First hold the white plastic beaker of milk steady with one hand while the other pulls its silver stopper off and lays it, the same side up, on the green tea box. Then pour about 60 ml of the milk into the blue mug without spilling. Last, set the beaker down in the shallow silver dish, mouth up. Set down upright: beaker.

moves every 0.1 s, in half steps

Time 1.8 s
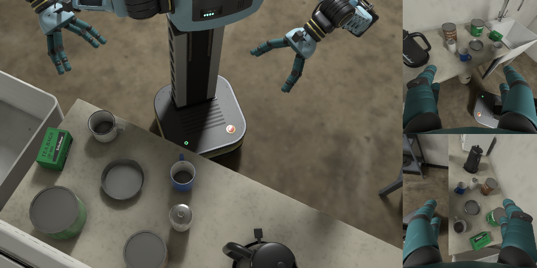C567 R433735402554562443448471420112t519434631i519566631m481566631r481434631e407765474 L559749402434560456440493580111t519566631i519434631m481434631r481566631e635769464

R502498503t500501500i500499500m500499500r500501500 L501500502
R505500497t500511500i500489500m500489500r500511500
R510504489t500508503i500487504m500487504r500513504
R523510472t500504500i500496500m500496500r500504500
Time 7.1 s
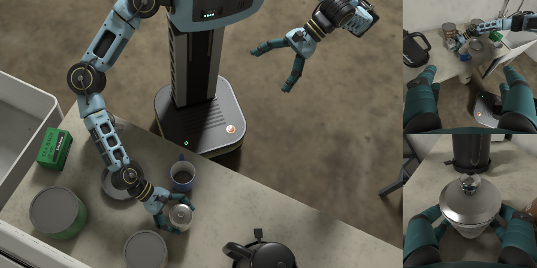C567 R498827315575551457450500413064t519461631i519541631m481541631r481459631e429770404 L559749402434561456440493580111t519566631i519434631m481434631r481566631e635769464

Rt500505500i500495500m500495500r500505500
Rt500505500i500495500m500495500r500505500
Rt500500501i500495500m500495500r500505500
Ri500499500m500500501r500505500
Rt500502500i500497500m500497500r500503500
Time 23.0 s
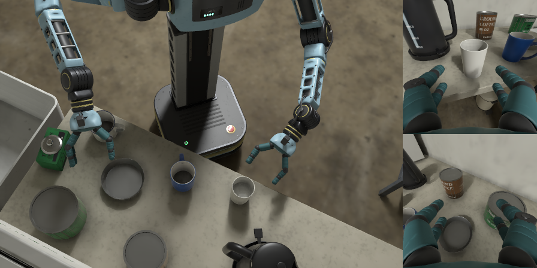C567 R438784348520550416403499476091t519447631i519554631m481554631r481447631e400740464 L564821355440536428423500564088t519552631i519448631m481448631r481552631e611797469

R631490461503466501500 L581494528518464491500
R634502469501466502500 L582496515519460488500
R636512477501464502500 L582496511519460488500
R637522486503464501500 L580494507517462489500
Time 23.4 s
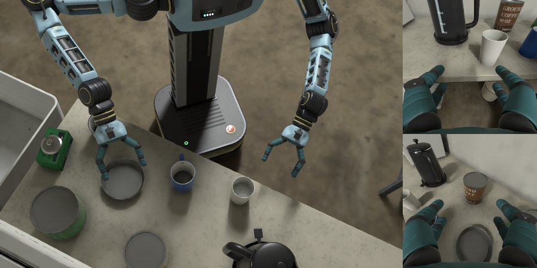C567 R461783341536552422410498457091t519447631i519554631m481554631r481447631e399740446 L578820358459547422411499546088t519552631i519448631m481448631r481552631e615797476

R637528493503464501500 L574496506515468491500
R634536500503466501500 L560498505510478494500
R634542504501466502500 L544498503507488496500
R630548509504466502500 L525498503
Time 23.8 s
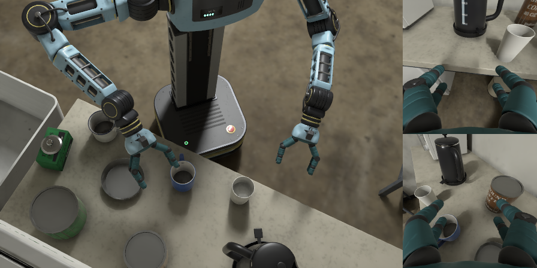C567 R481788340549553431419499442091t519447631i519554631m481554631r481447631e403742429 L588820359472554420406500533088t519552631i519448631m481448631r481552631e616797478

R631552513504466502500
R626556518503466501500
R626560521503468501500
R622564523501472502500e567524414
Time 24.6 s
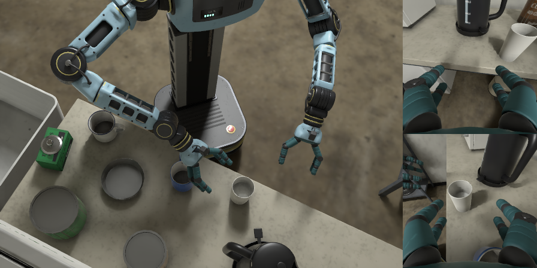C567 R525809345567556452442500419091t519447631i519554631m481554631r481446631e422751402 L590820358474555421405500532088t519552631i519448631m481448631r481552631e617797478

R543524513
R521512508
R508506505500500500500
hold
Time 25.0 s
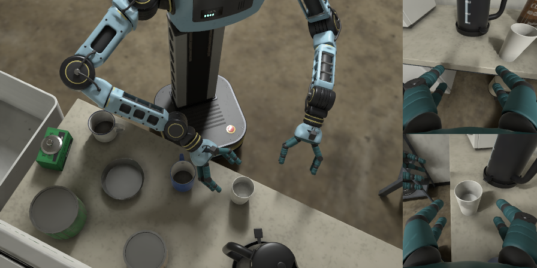C567 R531812347568556452442499418091t519447631i519554631m481554631r481446631e426755400 L590820359473555421405500532088t519552631i519448631m481448631r481552631e617797478

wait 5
R499500503
hold
hold
hold
R503502501i500498500m500499500r500501500
R509506499500498500500t500504500i500493501m500493501r500507501
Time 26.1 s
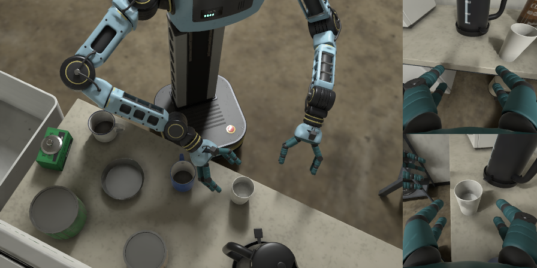C567 R531813347568556452443500418091t519447631i519553631m481554631r481447631e426755400 L590820359473555421405500532088t519552631i519448631m481448631r481552631e617797478

R521520492i500496500m500496500r500504500
R534532483t500503501i500495501m500495501r500504501
R544546473t500503500i500497500m500497500r500502500e551542480 L501500502
R553554467i500496500m500497500r500503500e561552481
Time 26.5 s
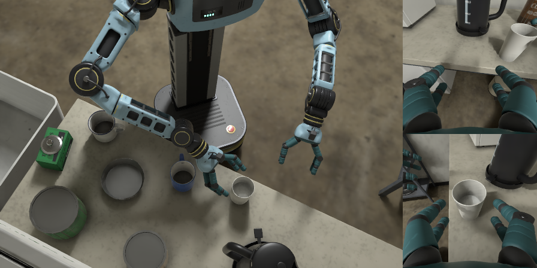C567 R535817344568556453443500418082t519450632i519548632m481549632r481451632e432759397 L590820359474555421405500532088t519552631i519448631m481448631r481552631e617797478

R551554468t500506500i500491500m500492500r500508500e563558487
R544548473t500503499i500496499m500497499r500503499e556550491
R532536480t500504500i500496500m500497500r500503500e543536494
R521524489t500504500i500496500m500496500r500503500e530520495
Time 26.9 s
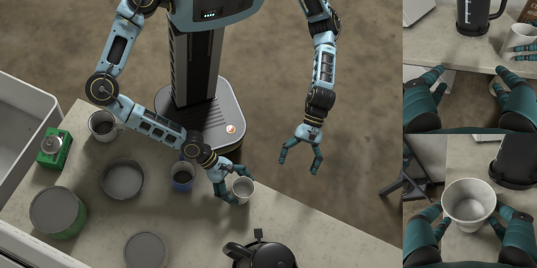C567 R544826338568556453444500417071t519456631i519543631m481544631r481456631e441767395 L590820359473555421405500532088t519552631i519448631m481448631r481552631e617796478

R511512495t500505500i500495500r500504500e518512498
Ri500495500m500496500 L499498503
Rt500504500i500495500m500496500r500504500
Rt500505500i500495500m500496500r500504500
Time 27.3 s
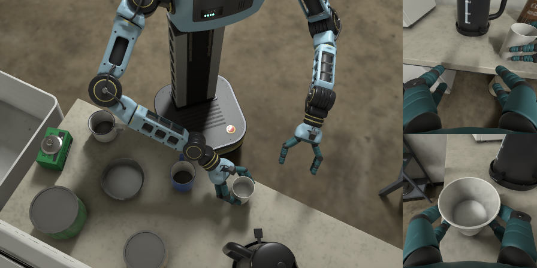C567 R545827338568556453443500418061t519461631i519538631m481539631r481460631e443768395 L590820359473555421405500532088t519552631i519448631m481448631r481552631e617796478

Rt500505500i500495500m500496500r500504500
Rt500500499i500501500m500495500r500504500
Rt500499500i500501500r500499500
Rt500502500i500496500r500503500
Rt500507500i500490499m500493499r500508499
Rt500510499i500485498m500487498r500514498
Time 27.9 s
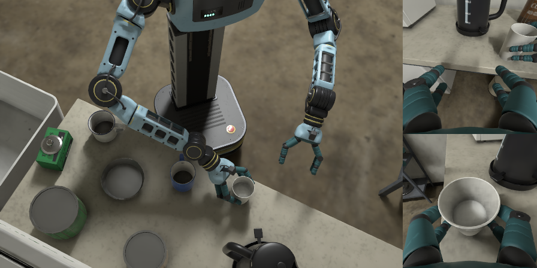C567 R545828338568556453443500418058t519462631i519536631m481536632r481461631e443768395 L590820359473555421405500532088t519552631i519448631m481448631r481552631e617796478

Rt500510499i500486498m500485498r500515498
Rm500486498
R499492503
R499484503502500499500
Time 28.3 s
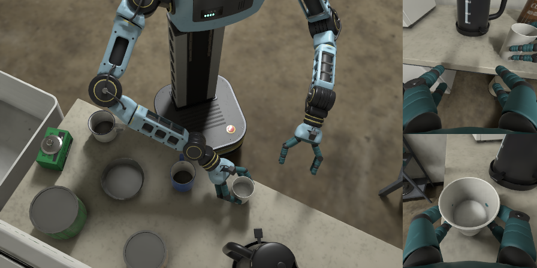C567 R545827338568556453443500418055t519464631i519535631m481535631r481463631e443768395 L590820359473555421405500532088t519552631i519448631m481448631r481552631e617796478

R499466503
R498444504501502502500
R486422508500504507500
R466408517503508517500
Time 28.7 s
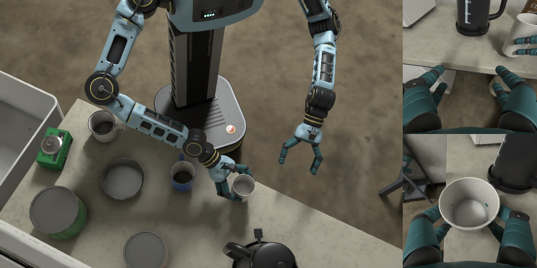C567 R544820338567557452442500418055t519464631i519535631m481535631r481463631e441764394 L590820358473555421405500532088t519552631i519448631m481448631r481552631e617796478

R442412524505514527500
R424428533507516534500
R413444538509518537500
R408454541510520539500
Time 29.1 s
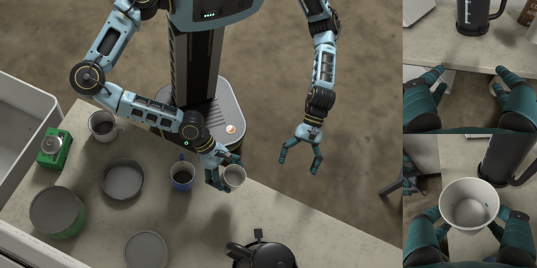C567 R533807342552569449436492423054t519464631i519535631m481535631r481463631e433754395 L590820359473555421405500532088t519552631i519448631m481448631r481552631e617796478

R407458539509520541500
R407460539509520541500
R405464537509520541500
R404468538509520541500
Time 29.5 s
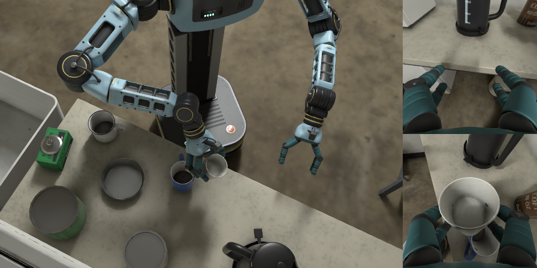C567 R516801348529580448431480430054t519464631i519535631m481535631r481463631e427748398 L590820359473555421405500532088t519552631i519448631m481448631r481552631e617796478

R401474538509522541500
R399482534507522542500
R397496531509522541500e486484511
R397514528509520541500e484490512
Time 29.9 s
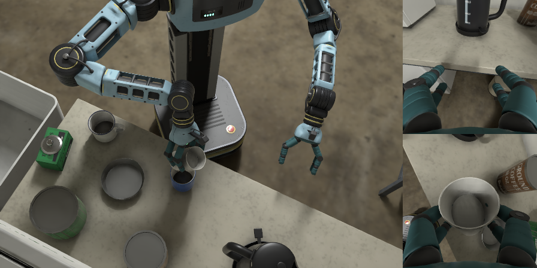C567 R499798354504587450429467438054t519464631i519535631m481535631r481463631e423745401 L590820359473555421405500532088t519552631i519448631m481448631r481552631e617796478

R404532519508518535500e485498514
R420548512505512527500t500510499i500485498m500485498r500515498e485508514
R440550506503508517500e487508513
R460542504
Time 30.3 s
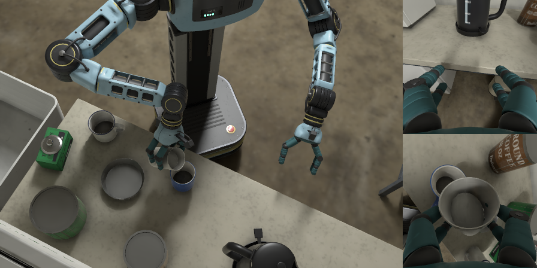C567 R484805357485587454431458442054t519464631i519534631m481535631r481463631e420745404 L590820359473555421405500532088t519552631i519448631m481448631r481552631e617796478

R478524502
hold
R498504504
hold
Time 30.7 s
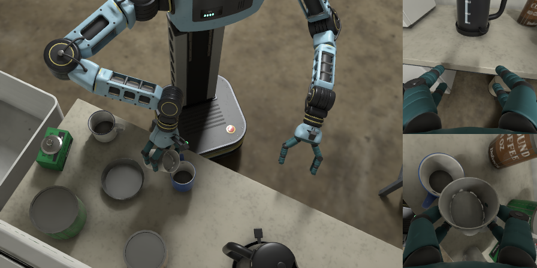C567 R481808356484587454431457442054t519464631i519534631m481534631r481463631e419745405 L590820359473555421405500532088t519552631i519448631m481448631r481552631e617796478

hold
hold
hold
hold
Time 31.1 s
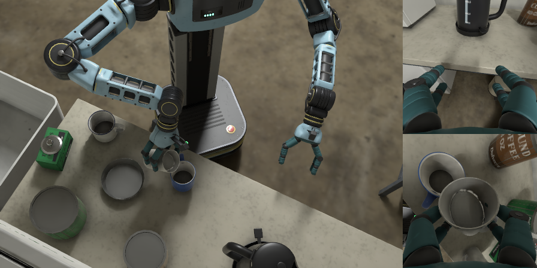C567 R481808357484587454431457442054t519464631i519534631m481534631r481463631e419745405 L590820359473555421405500532088t519552631i519448631m481448631r481552631e617796478

hold
hold
hold
hold
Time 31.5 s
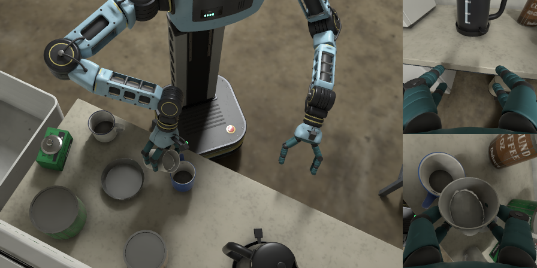C567 R481808357484587454431457442054t519464631i519534631m481534631r481463631e419745405 L590820359473555421405500532088t519552631i519448631m481448631r481552631e617796478

R502496503504502510500
R502494503507502519500
R503494505511500526500
R504494502512500528500
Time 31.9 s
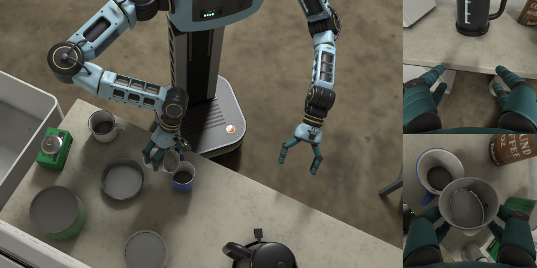C567 R481808357476587457434453441054t519464631i519534631m481534631r481463631e422746402 L590820359474555421405500532088t519552631i519448631m481448631r481552631e617796478

R504496502512500528500
R503494501510500527500
R504496502509500523500
R503496501506500517500
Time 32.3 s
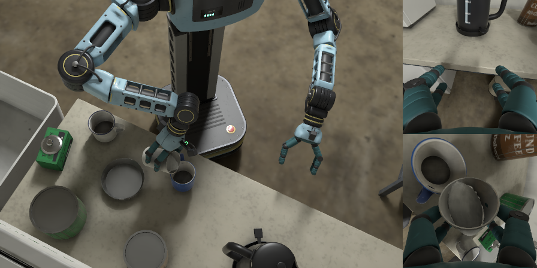C567 R481807357463585463442448438054t519464631i519534631m481534631r481463631e429746396 L590820359474555421405500532088t519552631i519448631m481448631r481552631e617796478

R502498503506500513500
R501496502505500511500
R501496502505500511500
R501496502505500511500
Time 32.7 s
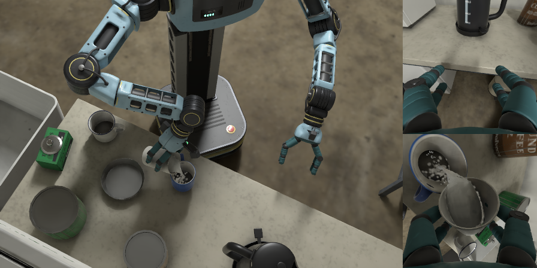C567 R481807357458584466445446436054t519464631i519534631m481534631r481463631e433746394 L590820359474555421405500532088t519552631i519448631m481448631r481552631e617796478

R502498503504500510500
R504498502504500510500
R502498503504500510500
R501498502504500510500
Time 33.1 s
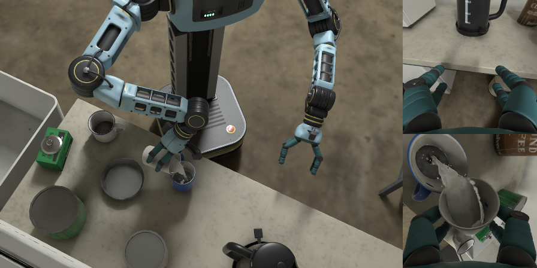C567 R482807357452582468449444435054t519464631i519534631m481534631r481463631e436746392 L590820359473555421405500532088t519552631i519448631m481448631r481552631e617796478

R501498502503500508500
R501498502503500505500
R503496501503500505500
hold
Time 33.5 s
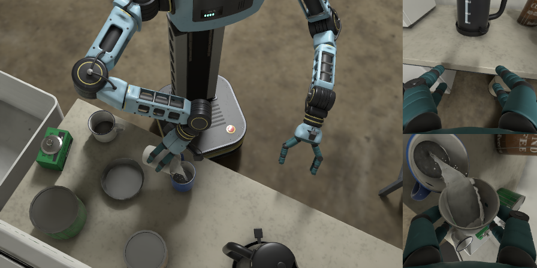C567 R482807357449580470451444433054t519464631i519534631m481534631r481463631e437746391 L590820359473555421405500532088t519552631i519448631m481448631r481552631e617796478

R501498502500500504500
R500498504500500504500
hold
hold
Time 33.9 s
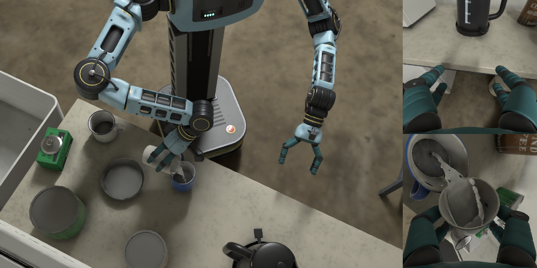C567 R482807357447579470452443433054t519464631i519534631m481534631r481463631e439746391 L590820359473555421405500532088t519552631i519448631m481448631r481552631e617796478

R499498503499500498500
R499500503497500492500
R497500502492500484500
R495500503490500476500
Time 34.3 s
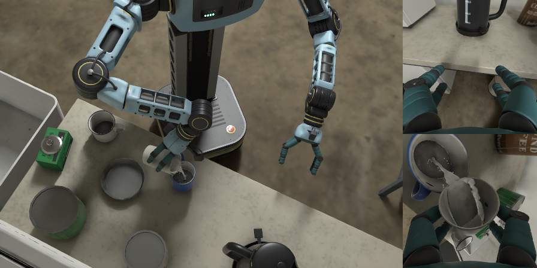C567 R482807357450581469450444434054t519464631i519534631m481534631r481463631e437746392 L590820359473555421405500532088t519552631i519448631m481448631r481552631e617796478

R493500504484500467500
R493502507484500463500
R494502506482500459500
R496502505483500461500
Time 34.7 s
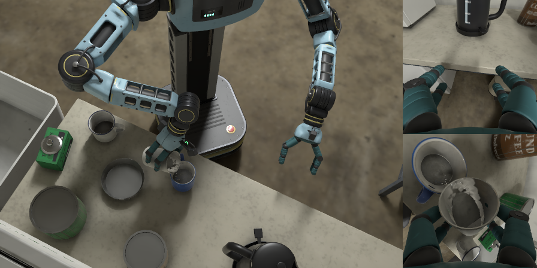C567 R481808357467586462439449439054t519464631i519534631m481534631r481463631e427746398 L590820359473555421405500532088t519552631i519448631m481448631r481552631e617796478

R498500504483500466500
R499500503488500472500
hold
R501498502497500492500
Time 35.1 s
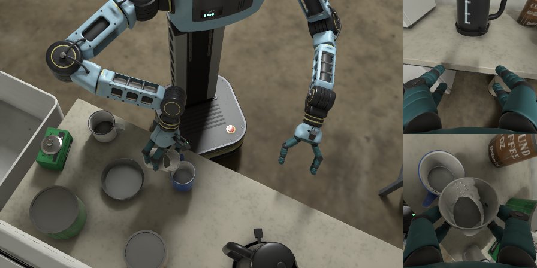C567 R481808357482587455431456443054t519464631i519534631m481534631r481463631e420746404 L590820359473555421405500532088t519552631i519448631m481448631r481552631e617796478

hold
hold
R499498503
hold
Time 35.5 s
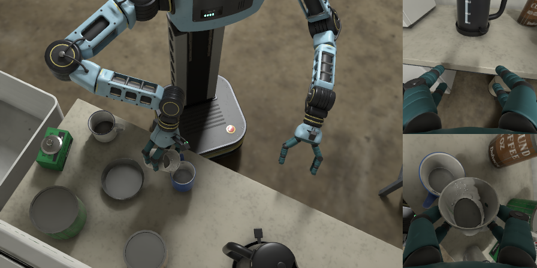C567 R481808357483587455431456443054t519464631i519534631m481534631r481463631e419746404 L590820358473555421405500532088t519552631i519448631m481448631r481552631e617796478

hold
R498498504496502498500
R493496504495504496500
R486494508491510494500
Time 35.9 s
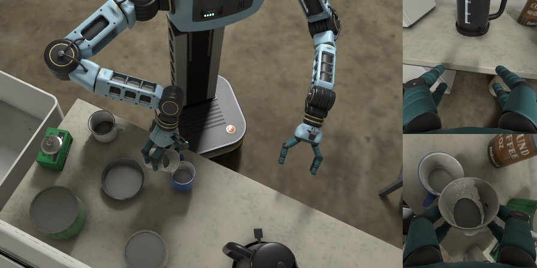C567 R481808357483587454430456444054t519464631i519534631m481534631r481463631e419746405 L590820359473555421405500532088t519552631i519448631m481448631r481552631e617796478

R480492510488518491500
R473490510484526489500
R468490508480530487500
R463492504477534486500
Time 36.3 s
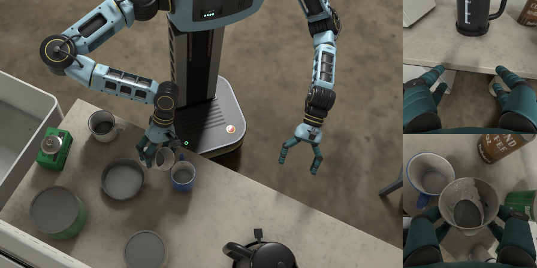C567 R477807358482584448421457457054t519464631i519534631m481534631r481463631e415746409 L590820359473555421405500532088t519552631i519448631m481448631r481552631e617796478

R461494498477534486500
R461496494475536487500
R463498490477536486500
R464500487475536487500
